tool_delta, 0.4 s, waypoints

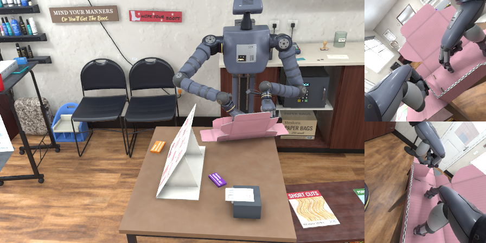R 280 1012 1648, 1 100 -2, 95 -2 -32, 86, tips 14 -4 124, 23 96 125, 6 99 126, -10 40 66, -22 39 60. L 420 986 1665, -2 95 -31, 6 31 95, 0, tips 22 -44 80, 17 -47 124, 6 -44 75, -10 -40 66, -22 -39 60. Base. Camera 1828, -3 49 87, 100 6 0

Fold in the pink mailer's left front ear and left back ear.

R504499513503502500499t503505501i500500500m501507500r500500500l501500500 L438443509500500500500t499500500i500498501m500500500r500500500l500500500 B500500500
